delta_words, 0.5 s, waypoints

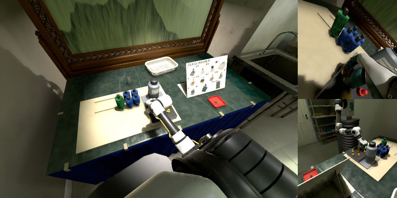R 12 678 464, -1 100 0, -61 0 79, 18, tips 15 31 124, 24 65 125, 6 63 125, -10 43 56, -22 41 51. Base. Head -32 49. Camera 745, 0 76 65, 100 0 0

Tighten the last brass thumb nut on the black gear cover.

R left 3 up 2 cw 20 close 14t505527490i498486495m499489496r500500500l501498502 B500500500 E501500
